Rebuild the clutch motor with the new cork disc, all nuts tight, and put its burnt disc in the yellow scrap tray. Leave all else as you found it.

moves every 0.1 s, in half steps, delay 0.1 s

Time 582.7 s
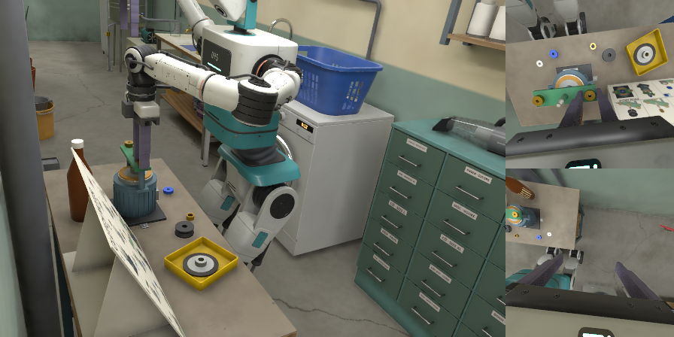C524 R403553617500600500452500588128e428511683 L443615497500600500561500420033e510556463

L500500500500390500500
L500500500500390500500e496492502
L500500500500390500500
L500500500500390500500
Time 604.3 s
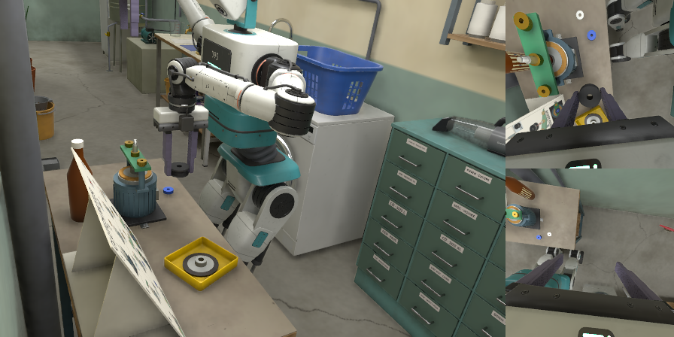C524 R403553617500600500452500588128e428510683 L465618502500600500587500549051e527558460

L433432528
L424440523
L413452518
L412466512
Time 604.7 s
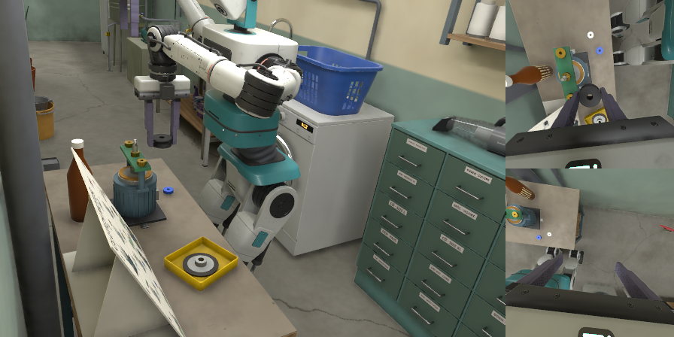C524 R403553617500600500452500588128e428510683 L449601509500600500587500549051e504549465

L431498507
L454524501
L478522499
L496508499
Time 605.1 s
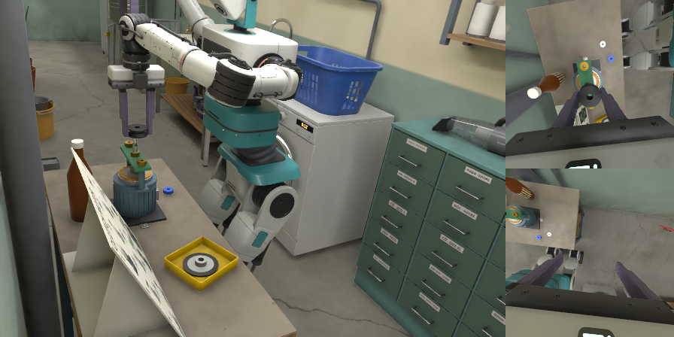C524 R403553617500600500452500588128e428510683 L435602511500600500587500549051e496550469

hold
L500500500
hold
L500506500
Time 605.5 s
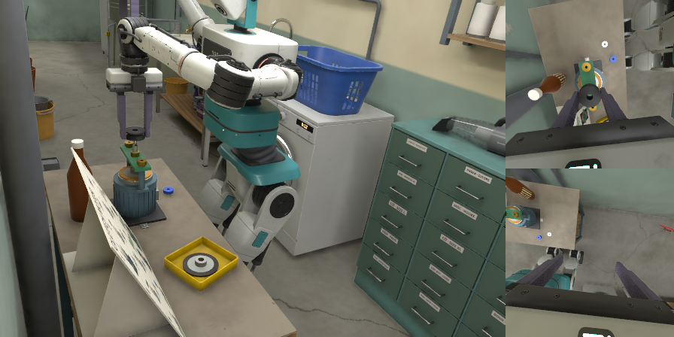C524 R403553617500600500452500588128e428510683 L435602511500600500587500549051e496550469

L500514500
L500522500
L500524500
L500528500e500504500
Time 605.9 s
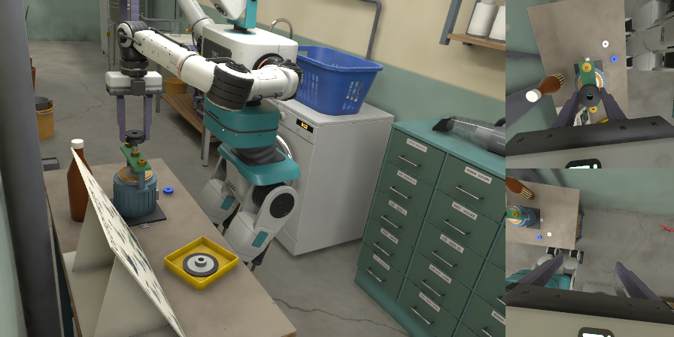C524 R403553617500600500452500588128e428510683 L435606511500600500587500549051e496552469

L500528500
L501524498
L500520500
L500510500
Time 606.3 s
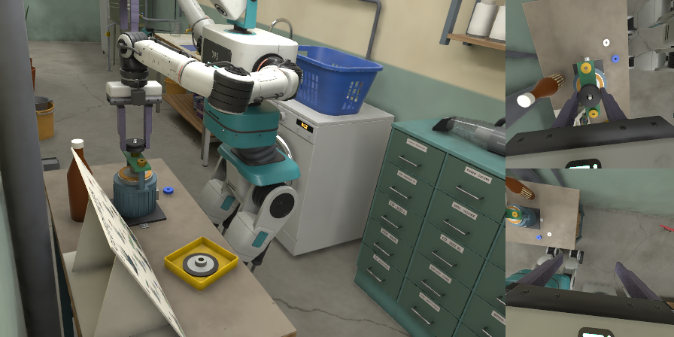C524 R403553617500600500452500588128e428510683 L435612511500600500587500549051e497554468

hold
L500502500
hold
L500502500500500500516
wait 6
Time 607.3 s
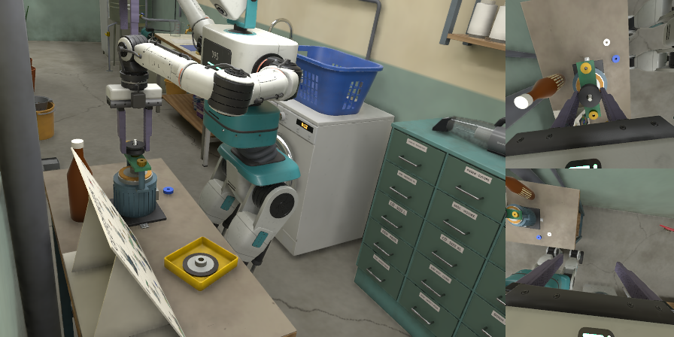C524 R403553617500600500452500588128e428510683 L435612511500600500587500549053e497554468

L500502500
hold
hold
L500472500
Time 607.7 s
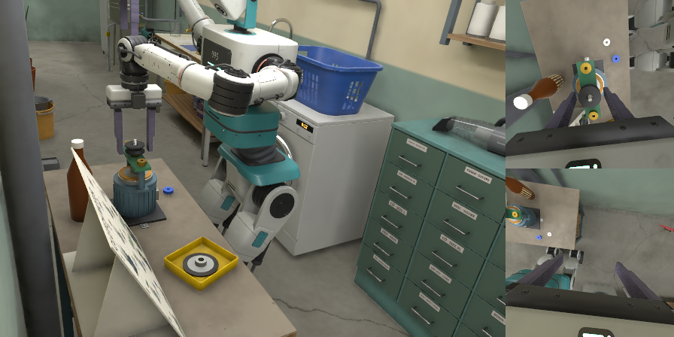C524 R403553617500600500452500588128e428510683 L435613511500600500587500549067e497554468

L500446503500500500475
L501440523
L503452547
L503478571
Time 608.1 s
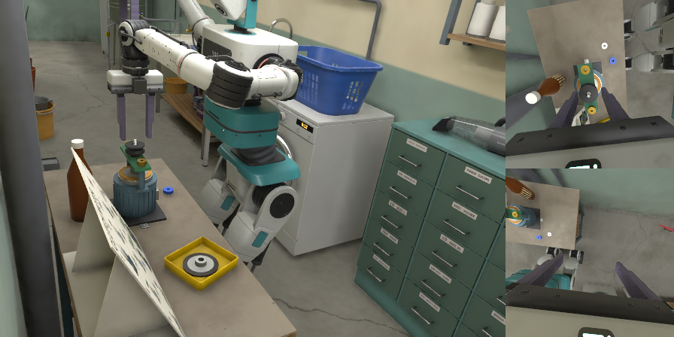C524 R403553617500600500452500588128e428510683 L435601516499600500587500549042e494549470

L505506588
L506526591e452496532
L505540585
L505556575
